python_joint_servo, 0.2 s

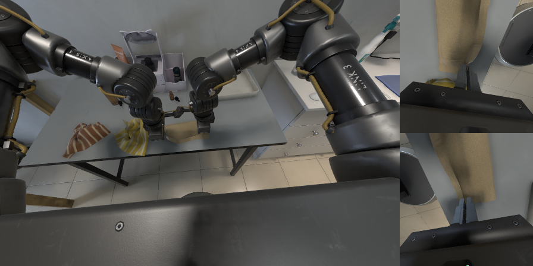R joints 103 4 -113 112 -67 -3 106, 452 -45 58, 14 0 -99, 99 1 14, 4. L joints 105 15 -117 124 -65 -8 106, 436 128 56, 14 0 -99, -99 -1 -14, 5. Torso joints 627. Base. Head -5 58. Camera 118 -6 558, 53 -5 -85, -9 -100 0
right.servo_j([1.806, 0.061, -1.976, 1.961, -1.165, -0.057, 1.858])
right.gripper.move(0.004)
left.servo_j([1.832, 0.265, -2.040, 2.169, -1.142, -0.141, 1.853])
left.gripper.move(0.005)
torso.move(0.627)
base.move(0.000, 0.000, 0.000)
head.move(-0.089, 1.011)

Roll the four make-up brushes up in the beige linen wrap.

right.servo_j([1.791, 0.024, -1.965, 1.776, -1.157, 0.090, 1.727])
right.gripper.move(0.000)
left.servo_j([1.820, 0.245, -2.021, 1.997, -1.130, 0.013, 1.719])
left.gripper.move(0.000)
head.move(-0.090, 1.010)
